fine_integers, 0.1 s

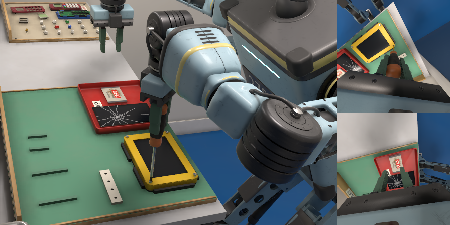R 417 -374 163, -2 -1 -100, -100 -1 2, 34. L 433 77 193, -1 0 -100, 71 70 0, 29. Base. Camera 758 813 708, -36 -78 -52, -93 35 13
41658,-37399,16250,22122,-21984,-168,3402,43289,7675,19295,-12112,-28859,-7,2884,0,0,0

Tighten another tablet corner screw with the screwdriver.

41683,-37407,16228,22120,-21979,-173,3402,43301,7666,19595,-11824,-28871,-37,13,-11,-4,-1
